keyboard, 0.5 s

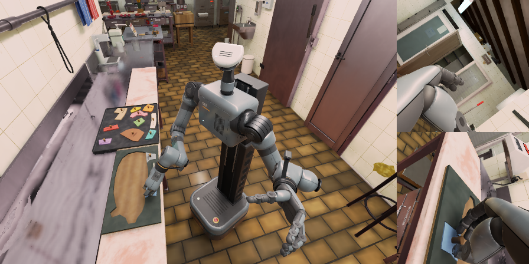R -249 834 508, -46 87 15, -30 0 -95, 18, tips 16 30 123, 25 65 125, 6 64 124, -13 41 60. L 161 438 189, -88 -17 -44, -46 12 88, 96, tips 17 13 122, 29 -106 123, 6 -107 125, -18 -107 121. Base. Camera 874, -1 66 75, 100 1 0

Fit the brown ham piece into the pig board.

R> a6 r40 w6 z6 thumb 0 -2 0 index 0 3 0 middle 0 4 0 ring 0 0 4
